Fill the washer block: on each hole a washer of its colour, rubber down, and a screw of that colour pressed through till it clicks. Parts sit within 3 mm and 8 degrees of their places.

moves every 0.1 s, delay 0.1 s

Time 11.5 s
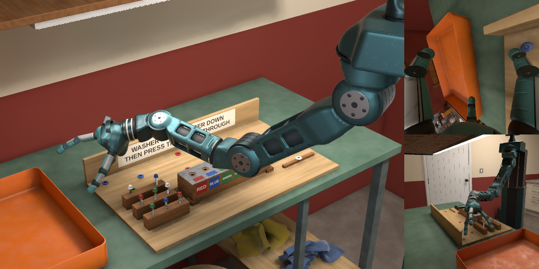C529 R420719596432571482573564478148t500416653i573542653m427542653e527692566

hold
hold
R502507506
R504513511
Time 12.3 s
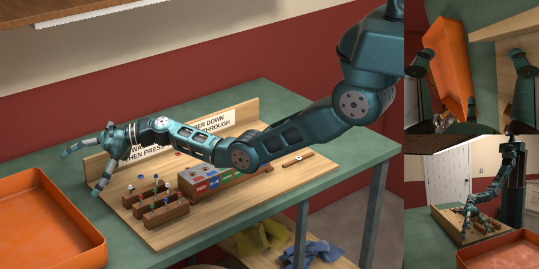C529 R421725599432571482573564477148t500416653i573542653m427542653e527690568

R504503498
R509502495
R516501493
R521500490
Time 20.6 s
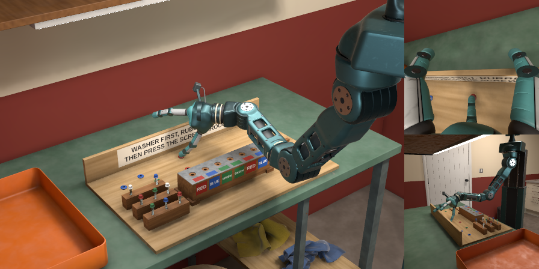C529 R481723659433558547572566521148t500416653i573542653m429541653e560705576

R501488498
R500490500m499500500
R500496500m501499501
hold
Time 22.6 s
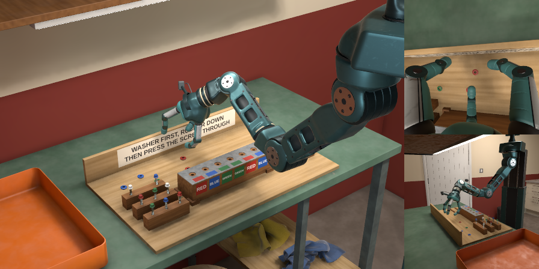C529 R484723647467591523594533506070t500449653i535520648m467519646e551698581

R499512499492500488500t500512490i490494493m509495496
R499513499492500488500t500511487i491495497
R499513499492500488500t500512489i495497499m505497499
R500513499493500489500t500509494i495497500m504497500
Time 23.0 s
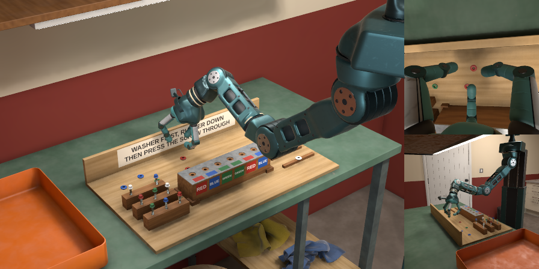C529 R484728646483598512599517503042t500464643i523513637m478513637e546690586

R500511499494500491500t500507498m503498500
R499509500496500494500t500505500
R499507500497500496500t500505500
R500506500498500497500t500505500
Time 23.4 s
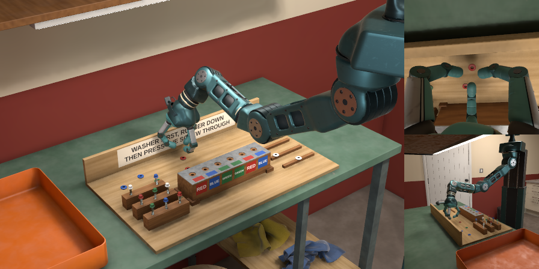C529 R484733645497600502600503502029t500474637i518511637m482510637e541682590

R500505500499500498500t500503498i497498498m503498498
Rt500502500i499500500m501500500
hold
R500500500500500500500m499501501
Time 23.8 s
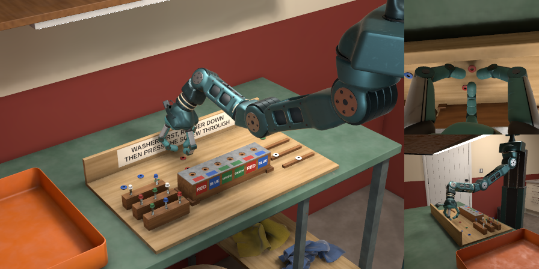C529 R484735645500600500600500502023t500479636i517510636m483510636e540679591

hold
hold
R500509501
R500518500
R501519500
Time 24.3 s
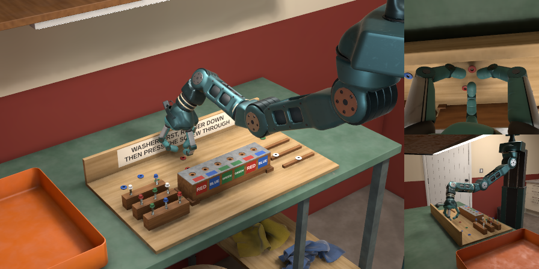C529 R484737645500600500600500502024t500480637i517510636m483510637e539679591

R500514500t500503500i498499500m503498500
R500509500t500505500i496497500m505497500
R500505500t500505500
Rt500504500i496497500m505497500
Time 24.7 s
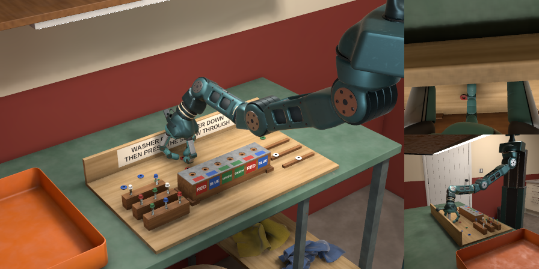C529 R484743645500600500600500502019t500482637i515509637m485509637e539678592

Rt500504500i496497500m505497500
Rt500500499i499499499m501499499
Rt500502498i496498497m504498497
Rt500502497i495497496m505497496
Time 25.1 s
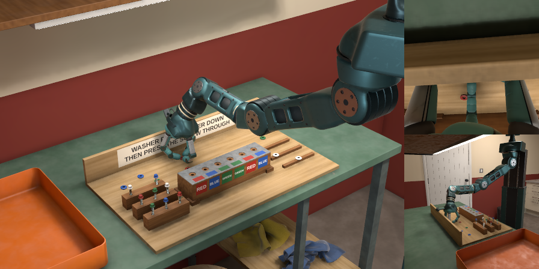C529 R484743645499600500600501502013t500485637i513508637m487507637e539678592

Ri496498497
R501501499
R507492496500502499500t500502499
R516482493500504499500t500503499i495497497
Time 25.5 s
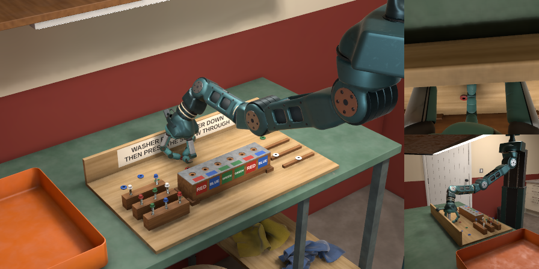C529 R484743645500600500600500502013t500485636i513507636m488507636e539678592

R526475488500507500500
R534474484500510500500
R539474481499512500500
R543474480499514500500
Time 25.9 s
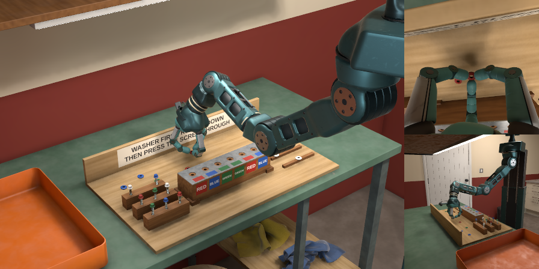C529 R492735642500600500600500494013t500485636i513507636m488507636e546692585

R545475479499516499500
R547477478499516499500
R545479479499513499500
R541483481499511499500
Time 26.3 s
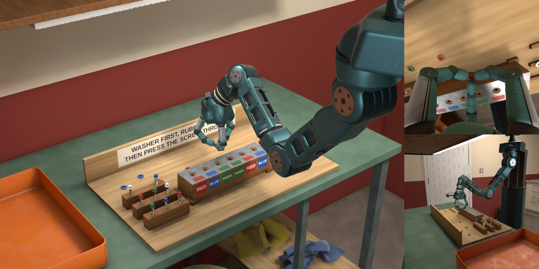C529 R512723632499600501596501471013t500485636i513507636m488507636e556702578

R532489486499508499500
R521496490499504499500
R511500495
R504500498500501499500
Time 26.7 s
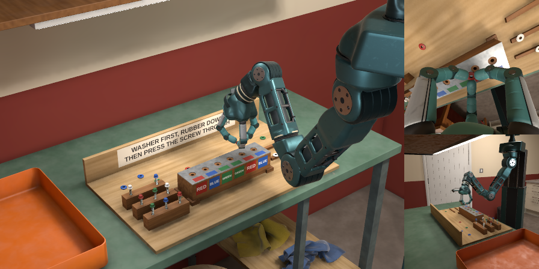C529 R525718625499600500592501460013t500485636i513507636m488507636e562706574

R501500500
hold
hold
R501504500
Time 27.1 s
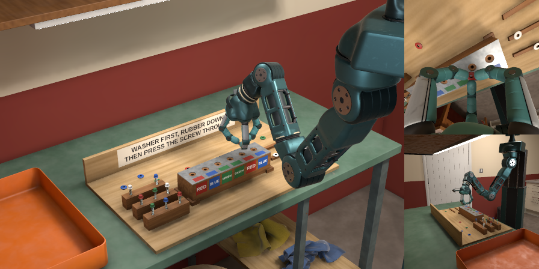C529 R527719624500600500591500459013t500485636i513507636m488507636e562707574

R501511500
R502515500
R501515500
R501512500
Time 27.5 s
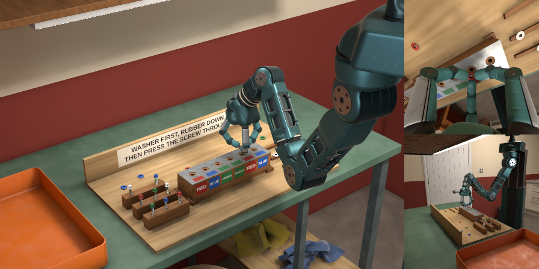C529 R528722624500600500591500459013t500485636i513507636m488507636e563708572

R500509499t500503498i496496497m504497497
R500506500t500501499i498498499m502499499
Rt500499500i501500500m499500500
R500501500
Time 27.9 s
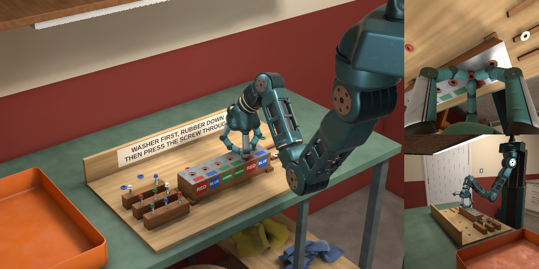C529 R528726624500600500591500459013t500485636i513507636m488507636e564710570

Rt500498500i502501500m498501500
Rt500495500i504503500m495503500
Rt500496500
hold
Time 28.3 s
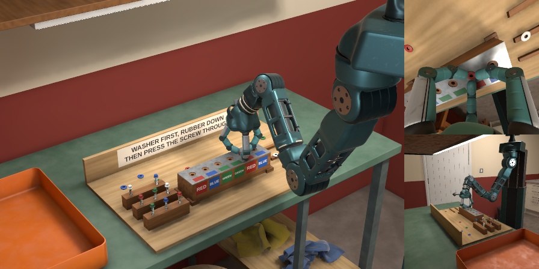C529 R528727624500600500591500459018t500482636i515509636m486508636e565710569

hold
R495495499500499500500
R488488498500497500500
R473486496500493500500
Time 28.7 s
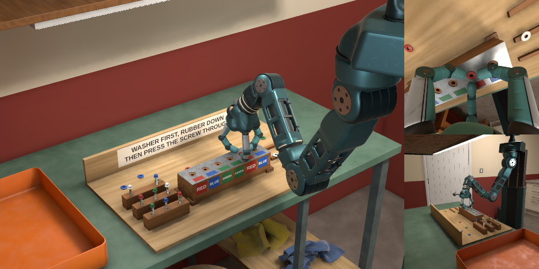C529 R528727624500600500591500459023t500480636i517510636m483510636e564709570

R457490493499490500500
R446497491500487500500
R443502490500485500500
R444506490500484501500
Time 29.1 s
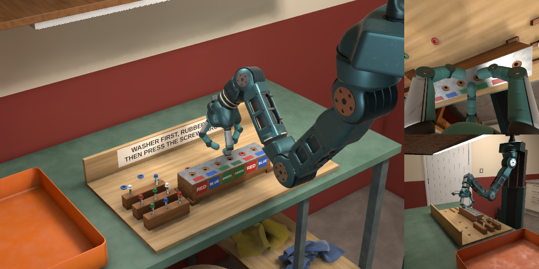C529 R514722622500600500595500470023t500480636i517510636m483510636e555705573

R444509491500483501500
R445512491500483501500
R445514491500484501500
R449516492500486501500
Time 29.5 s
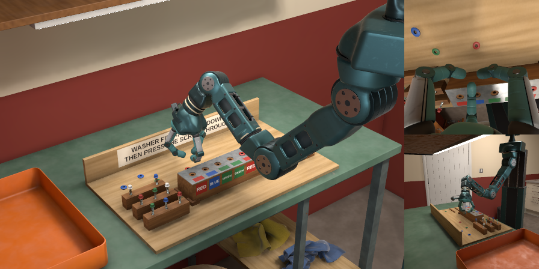C529 R487726618501600500600499496024t500480636i517510636m483510636e543698574

R456518492500489501500
R467517494501493501500
R480514497501496501500
R491510500500498501500
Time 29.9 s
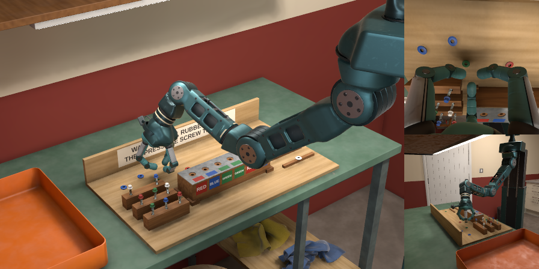C529 R470732615501600499599499512024t500480636i517510636m483510636e533691575

hold
hold
hold
R500502500
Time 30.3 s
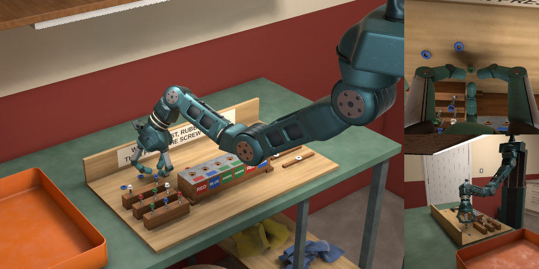C529 R466735615500600500599500515024t500480636i517510636m483510636e532689575

R500510499
R501517498
R501518498
R500514499t500504500i498499500m502499500
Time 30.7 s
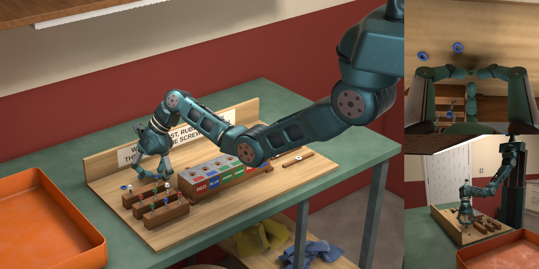C529 R466738615500600500599500515024t500480636i517510636m483510636e532690574

R500508500t500506500i496498500m504498500
R500504500
Rt500504500i496498500m504498500
Rt500504500i496498500m504498500
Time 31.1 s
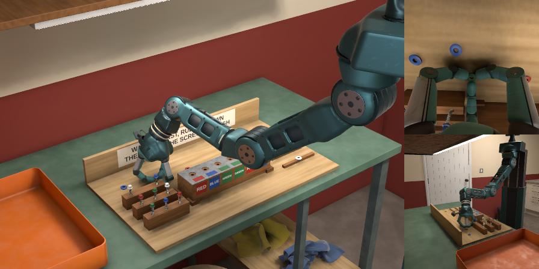C529 R466743615500600500599500515016t500485636i515508636m485508636e533691574

Rt500498500i496498500m499500500
Rt500500499i498499498m502499498
Rt500503497i496498496m505497496
Ri497498497
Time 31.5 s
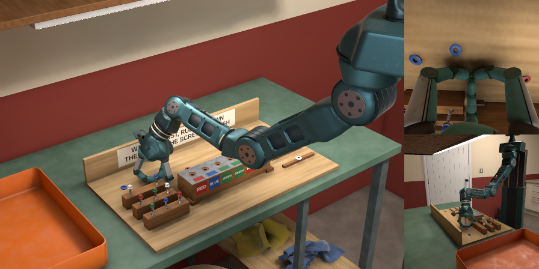C529 R466743615500600500599500515014t500485636i512507637m486508636e533691574

R500499499t500503499m504497498
R503488500500502500500t500503499
R509475500500504500500i496498497m505497497
R521464500500507500500t500503498
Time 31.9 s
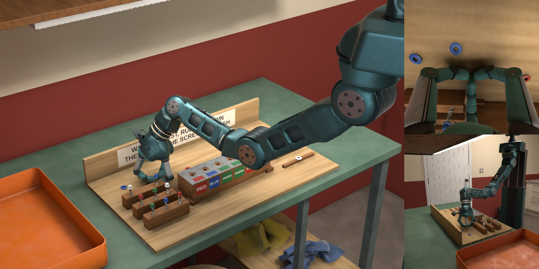C529 R467741615500600500599500514013t500486636i513507636m487508636e533691574

R534461498500510500500
R543464498500513500500
R548469498500514499500
R551474498500514499500
